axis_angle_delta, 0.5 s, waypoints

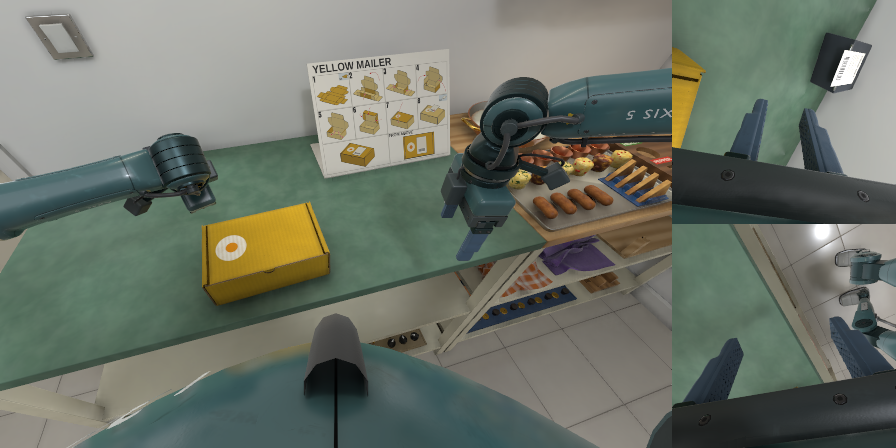R 414 -205 162, 0 0 -100, -100 -1 0, 84. L 544 292 149, 58 40 -71, 59 40 71, 32. Base. Head 0 48. Camera 108 -1 521, 67 0 -74, 0 -100 0

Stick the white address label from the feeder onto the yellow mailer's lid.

right position: 0.0 0.1 0.0; rotation: -0.97 0.23 0.10 0.1
left position: 0.0 0.1 0.0; rotation: -0.77 -0.48 -0.43 0.1
base: 0.0 0.0 -0.6
head: 0.0 -0.1
